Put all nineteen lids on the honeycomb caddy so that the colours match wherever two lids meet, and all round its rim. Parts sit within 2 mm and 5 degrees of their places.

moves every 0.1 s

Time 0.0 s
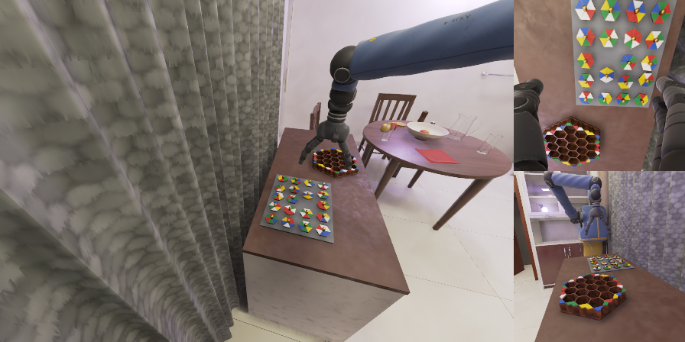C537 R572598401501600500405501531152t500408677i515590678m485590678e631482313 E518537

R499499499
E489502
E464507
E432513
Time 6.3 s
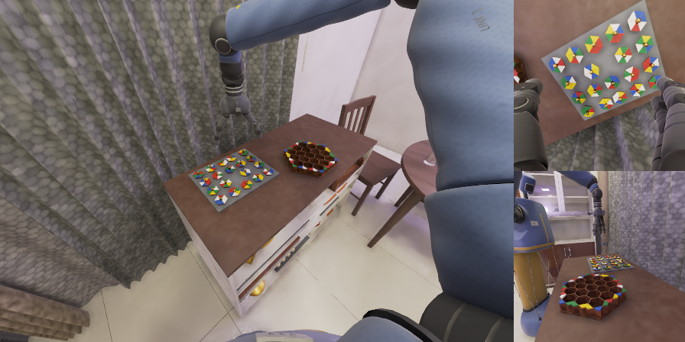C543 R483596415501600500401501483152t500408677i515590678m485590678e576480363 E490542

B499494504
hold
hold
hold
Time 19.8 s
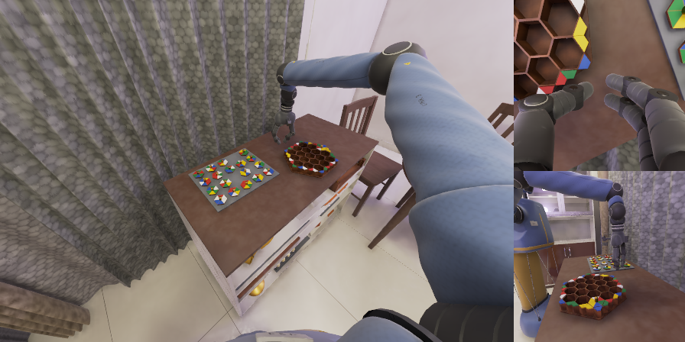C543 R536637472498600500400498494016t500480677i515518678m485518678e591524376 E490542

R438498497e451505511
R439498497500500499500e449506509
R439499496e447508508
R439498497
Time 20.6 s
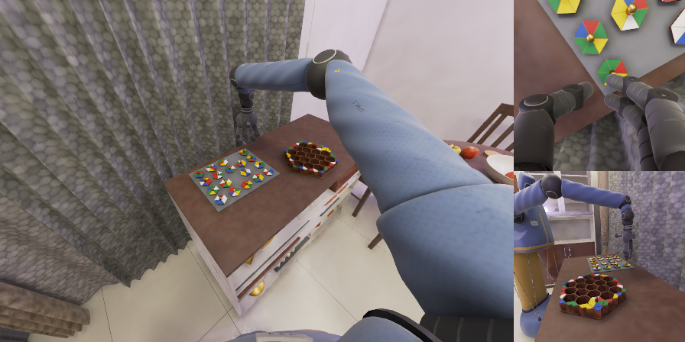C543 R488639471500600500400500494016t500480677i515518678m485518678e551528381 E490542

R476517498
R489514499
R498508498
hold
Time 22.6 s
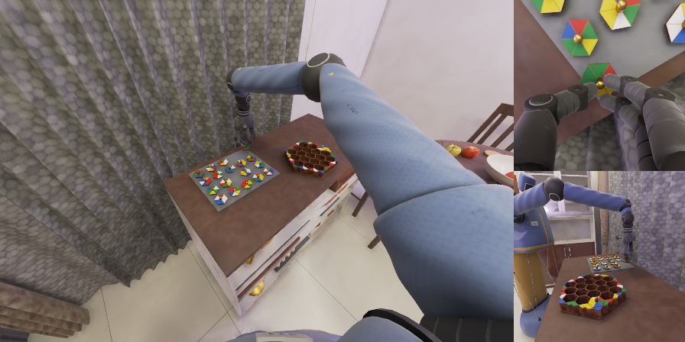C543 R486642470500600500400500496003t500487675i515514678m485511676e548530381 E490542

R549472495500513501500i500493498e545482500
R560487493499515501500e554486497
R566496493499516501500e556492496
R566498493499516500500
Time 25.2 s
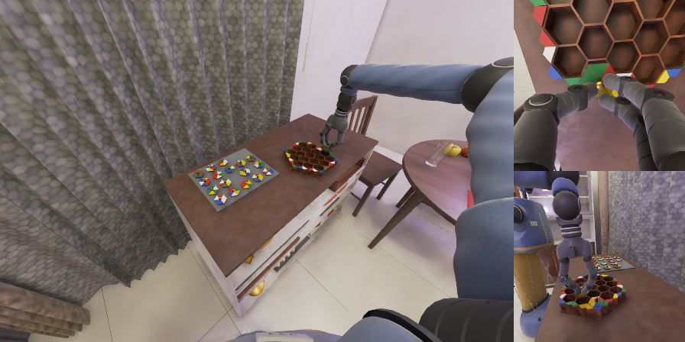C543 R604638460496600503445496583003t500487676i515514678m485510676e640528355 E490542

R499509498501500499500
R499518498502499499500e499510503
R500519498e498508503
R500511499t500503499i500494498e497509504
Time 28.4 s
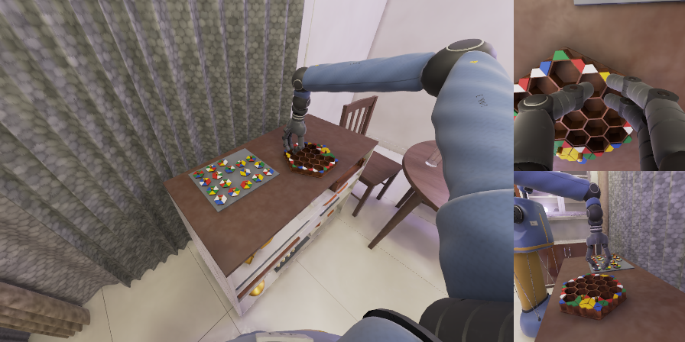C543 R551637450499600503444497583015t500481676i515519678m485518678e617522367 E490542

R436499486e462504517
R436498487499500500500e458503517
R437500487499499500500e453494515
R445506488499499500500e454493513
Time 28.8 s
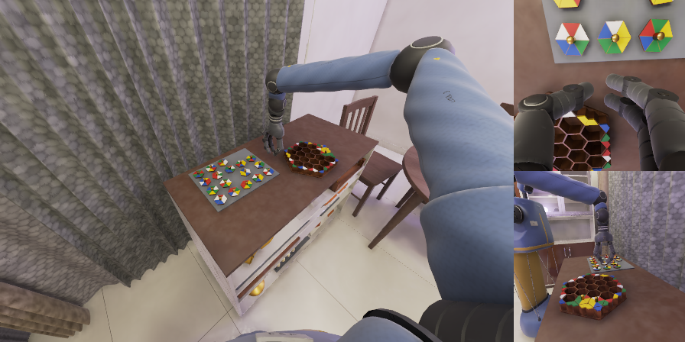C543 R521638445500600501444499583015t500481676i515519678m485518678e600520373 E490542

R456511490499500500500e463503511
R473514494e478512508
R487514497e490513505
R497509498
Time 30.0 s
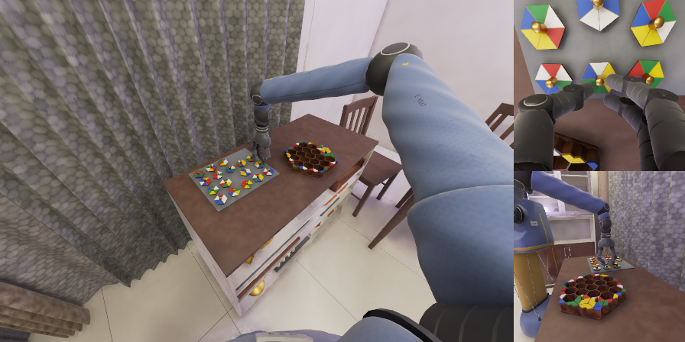C543 R509648441500600500444500583014t500481676i515518678m485518677e590525377 E490542

R499506499t500503499i500497499m500498499
R499501499t500503500i500496500m500496500
Rt500503501m500497501
Rt500502501
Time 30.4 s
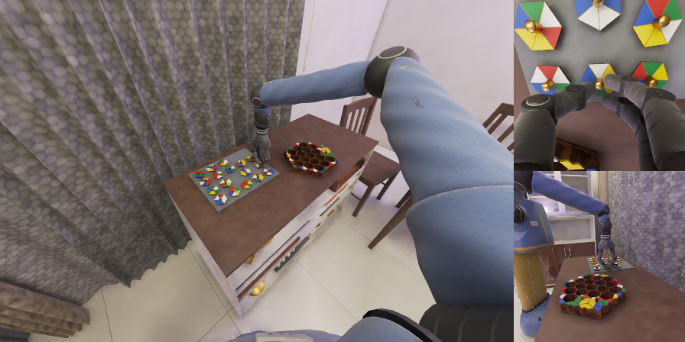C543 R509651441500600500444500583007t500484676i515514678m485514678e590527377 E490542

Rt500499500i500500499m500501500
Rt500502499i500498499m500499499
Rt500505497i500496498m500497498
R500496499
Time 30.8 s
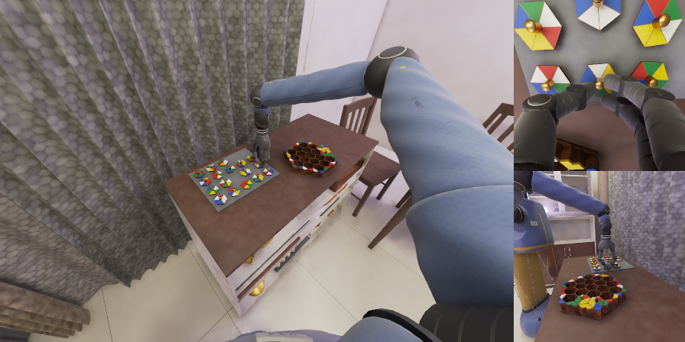C543 R509651441500600500444500583006t500485676i515514677m485513677e590527377 E490542

R500487498t500506498i500495499m500496499
R502476499500499500500i500494498e502487497
R513466499500496500500e509480494
R526463500500491500500i500493498e520478490
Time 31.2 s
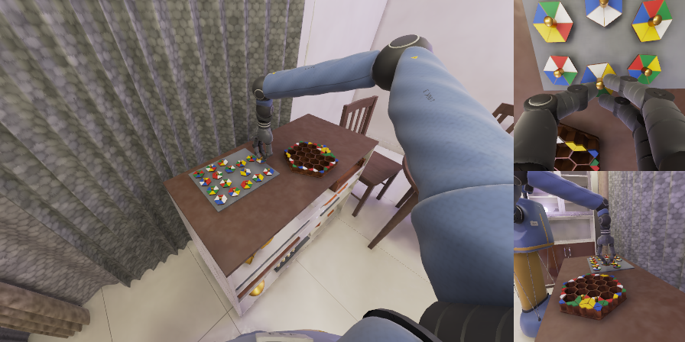C543 R511643441500600500442500581002t500487675i515514678m485509676e592521376 E490542

R542471501501487500500m500499500e531482487
R553484502501485500500e537490486
R558495503500484500500e539496485
R559498503500483500500e537498485
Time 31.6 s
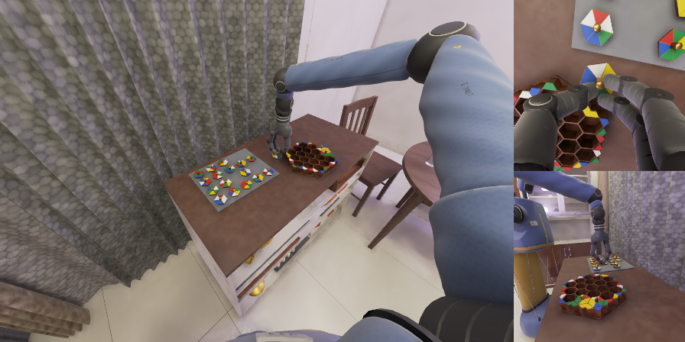C543 R535636443499600501424498565002t500487675i515514678m485509676e608515369 E490542

R559499503501483500500e536498484
R559497502501483500500e535498483
R559498502501483500500e533500483
R559498503501483500500e531500483
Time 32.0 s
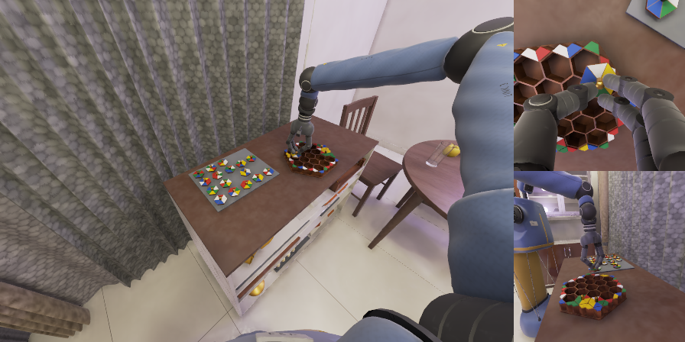C543 R560636445498600502410497544002t500487675i515514678m485509676e624513361 E490542

R559499503500484500500e533512484
R559498503500484500500e533514483
R560499503501483500500e529509483
R558498503501483500500e523502484
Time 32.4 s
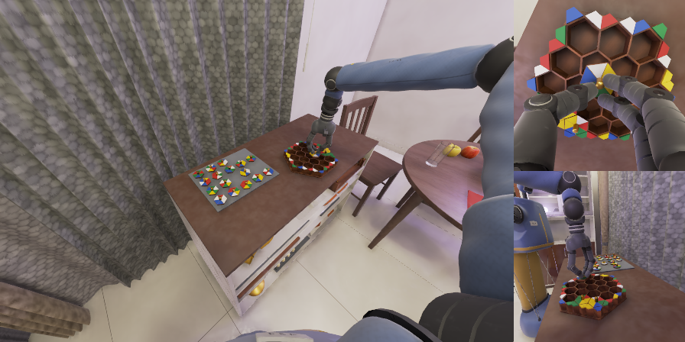C543 R585636446496600502402496521002t500487675i515514678m485509676e638516353 E490542

R554497502500484500500e518502487
R548498502500486500500e516509490
R536501502501490500500e513517495
R525504501500494500500
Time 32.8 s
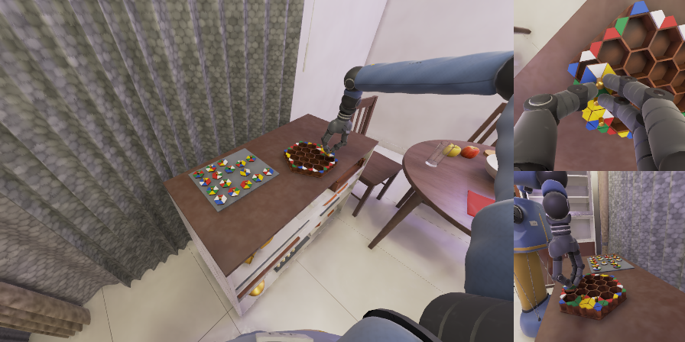C543 R602636448495600501400495505002t500487675i515514678m485509676e646519348 E490542

R512505500500497499500
R502505499
hold
hold
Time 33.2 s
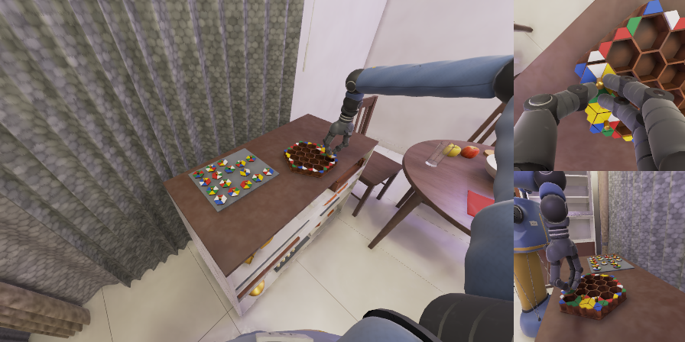C543 R606639448495600501400495502002t500487675i515514678m485509676e647520348 E490542

hold
R499508500499499500500
R499516501499498501500
R499517501
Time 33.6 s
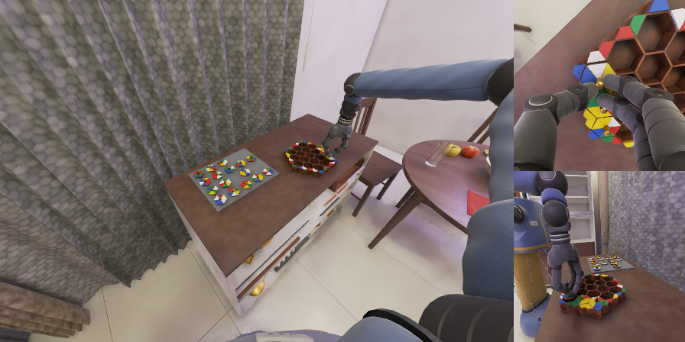C543 R606643448495600499400495500002t500487675i515514678m485509676e645522349 E490542

R499511499t500504499i500494498
R499506497500500500500t500501500i500498500
R499502497t500499500i500501500m500501500
Rt500498500i500502500m500503500
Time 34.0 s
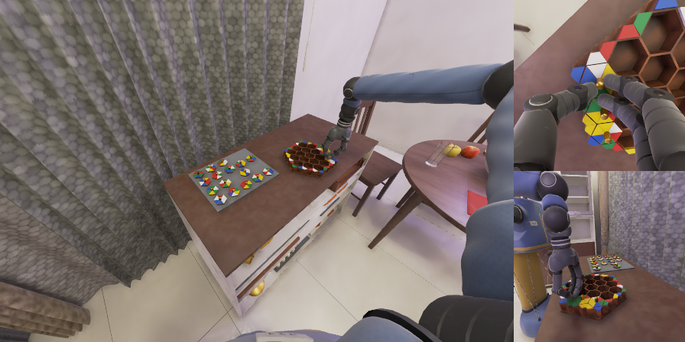C543 R605646448494600499400494500003t500486676i515515678m485509676e645524350 E490542

R500499498t500496500i500503500m500504500
Rt500496500i500503500m500504500
hold
R499497499t500496500
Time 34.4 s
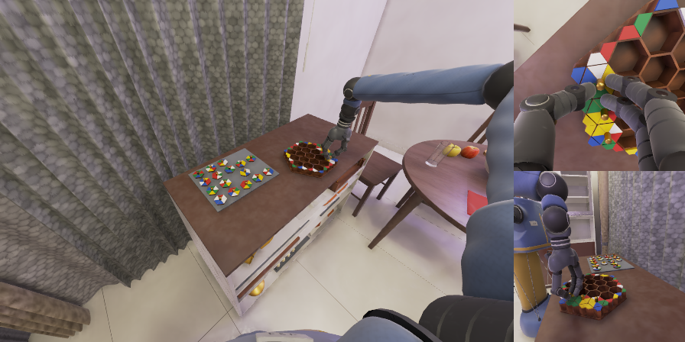C543 R606646448494600499400494500009t500484675i515517678m485513676e646524350 E490542

R499489499
R497480499m500502500
R486476497t500500501m500504501e494489502
R472480493t500500501
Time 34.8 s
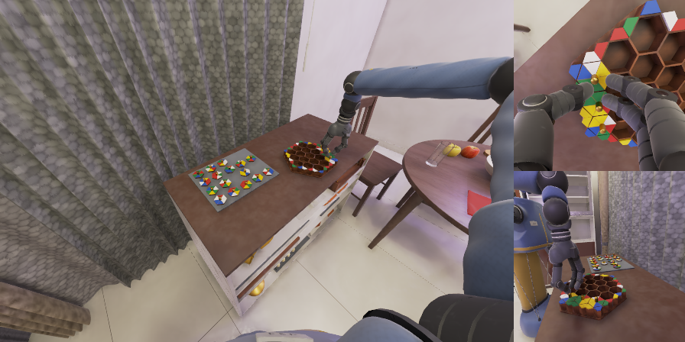C543 R602640448494600500400494500013t500481676i515518678m485515677e645521349 E490542

R454487489i500501500m500504502
R441495485
R435498484e478500517
R434498484499500499500t500499500m500501500e474497518
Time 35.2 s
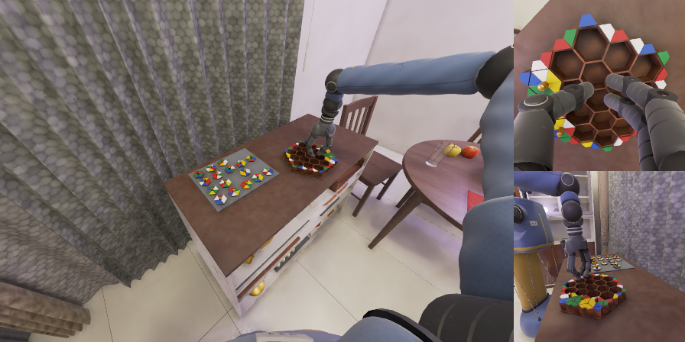C543 R578638442495600499400495500015t500481676i515519678m485518678e640519353 E490542

R434498484e473498518
R434498483500500500500e473500518
R434498483e471500518
R434498483500500500500e467502520
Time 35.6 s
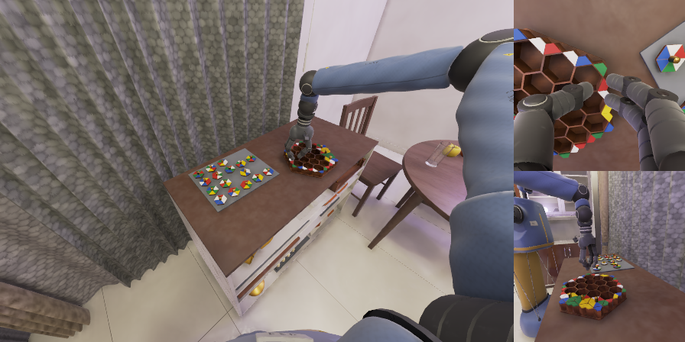C543 R554638436496600500400496500016t500480676i515519678m485518678e628517360 E490542

R434499484e464502520
R435499484e461501520
R435498484500500500500
R435498484
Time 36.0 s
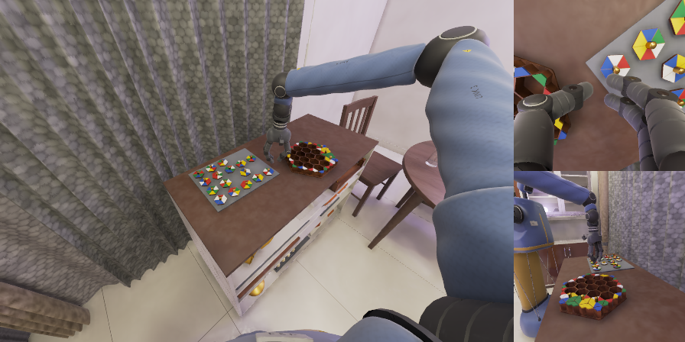C543 R524638429497600500400497501016t500480676i515519678m485518678e613517368 E490542

R434499483e455503518
R434499484500500500500e451502517
R434497484e450502515
R435498484500500499500e448505514
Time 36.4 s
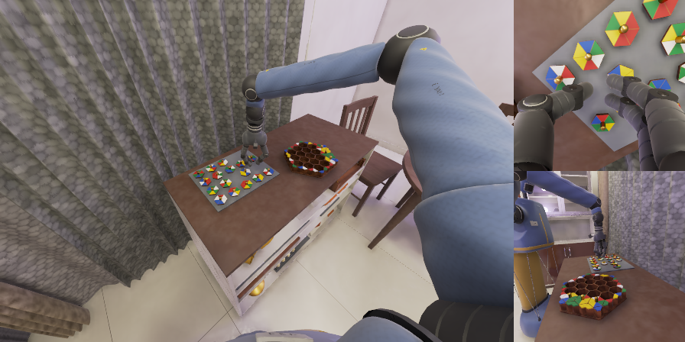C543 R500638424498600500400498501016t500480676i515519678m485518678e593517375 E490542

R435499483e447505512
R434499484e446505510
R435499484e444506508
R435498484e444504505
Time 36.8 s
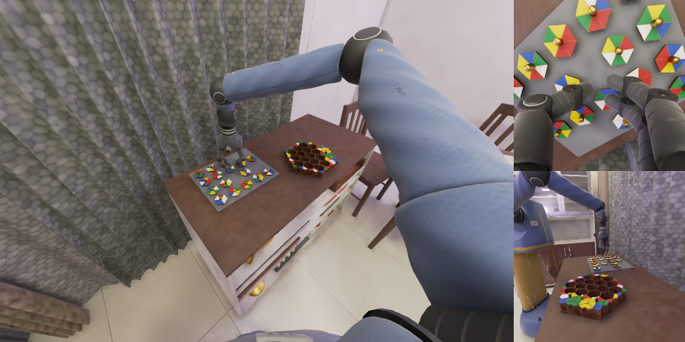C543 R469638416499600499400499501016t500480676i515519678m485518678e570518379 E490542

R435499484501499500500
R436500484
R444506486500500499500
R455512489
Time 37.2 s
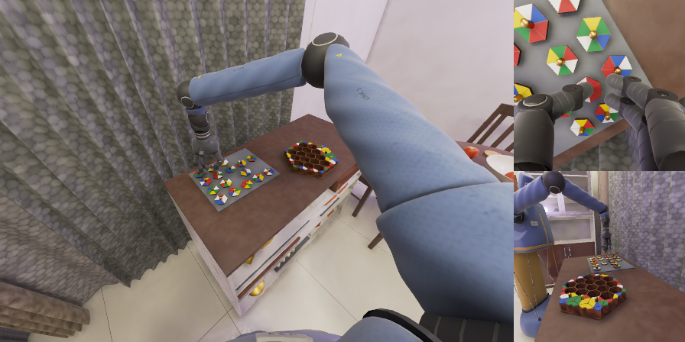C543 R445640411501600499400501500016t500480676i515519678m485519678e546520379 E490542

R471515493
R486514495e486510500
R496508498
hold
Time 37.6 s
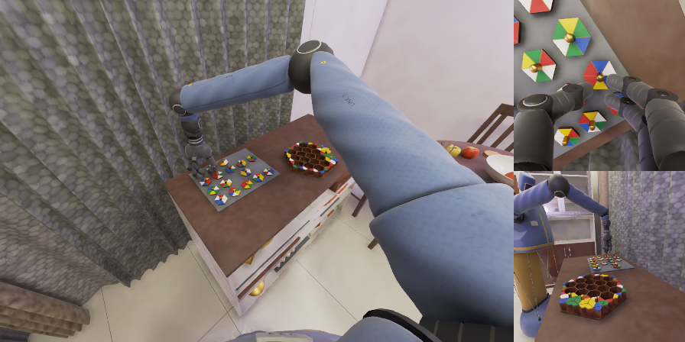C543 R439645409500600500400500500016t500480676i515519678m485519678e538524379 E490542

hold
R500499499
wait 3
R500499499
hold
hold
R499499499
hold
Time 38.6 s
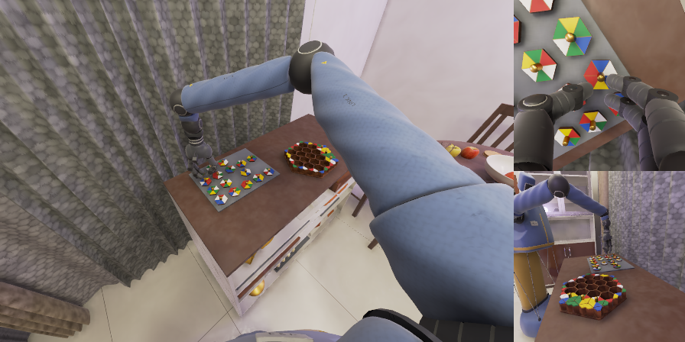C543 R440645410500600500400500500016t500480676i515519678m485519678e539524379 E490542

R499503499t500501500i500498499m500499500
R499510498t500504499i500496499m500497499
R498515498t500504500i500496500m500496500
R498515498t500499500i500499500m500499500
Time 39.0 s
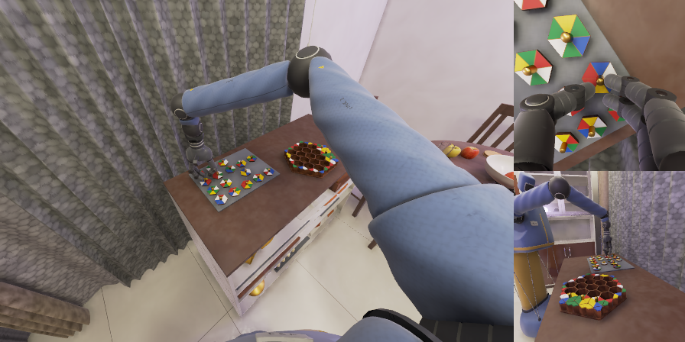C543 R439650409500600500400500500010t500483676i515515678m485516678e538527379 E490542

R499510498t500502500i500498500m500498500
R500504499t500502501i500497500m500497500
Rt500501500i500499500m500499500
Rt500503499i500497499m500498499
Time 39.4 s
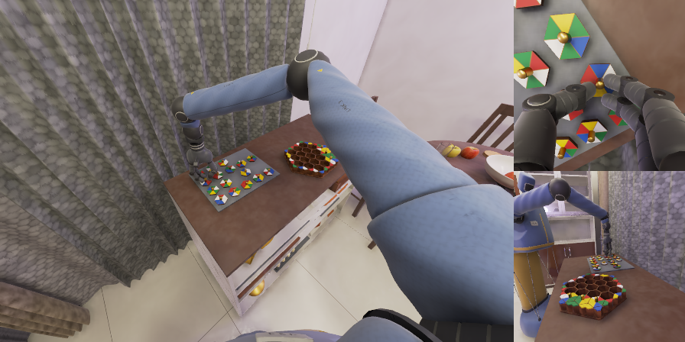C543 R439652409500600500400500500008t500484676i515515678m485514678e538529380 E490542

Rt500505497i500495497m500497498
Ri500495498
R500492499t500502499i500497499m500499500
R501480499t500502499i500497499m500499500
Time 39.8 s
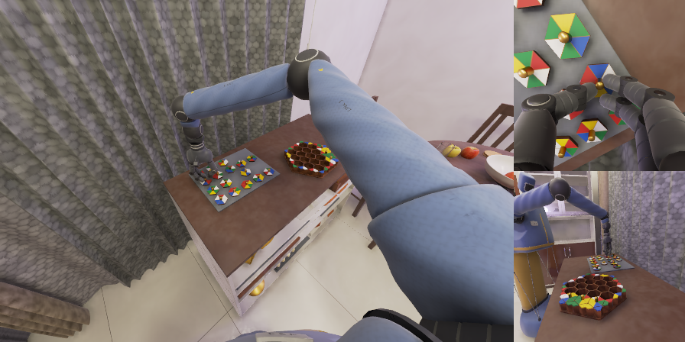C543 R439650409500600500400500500005t500486675i515514677m485512676e538528379 E490542

R508468503i500496499
R521462509e519473497
R537467516500500500500e528463495
R550480522t500503499m500499500e537473497
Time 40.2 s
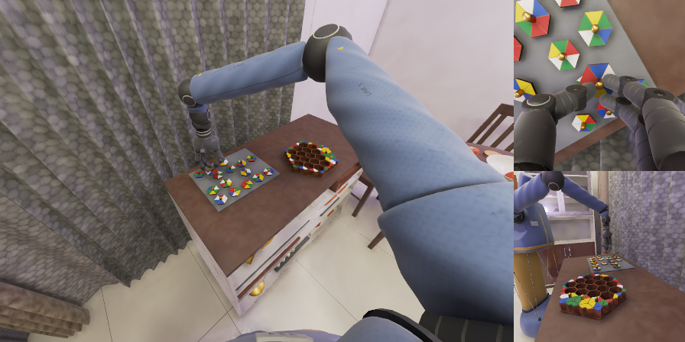C543 R448638413500600500400500500005t500485675i515513677m485511676e546516378 E490542

R557492526e543490500
R560499527499500501500t500504499i500496499e546499501
R560499528i500495498m500499500e546499499
R559498527e542501498
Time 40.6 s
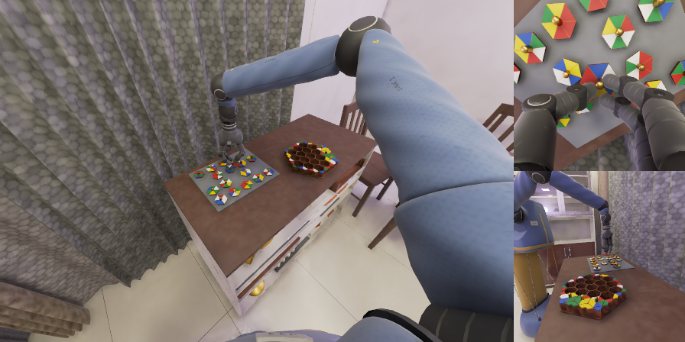C543 R476636426498600499400498500003t500486675i515513678m485510676e566513378 E490542

R559498526t500504499i500494498m500498500e542505497
R559498526501500500500e542509497
R560498527e540508496
R560499528500500500500t500505498i500493498e534505495
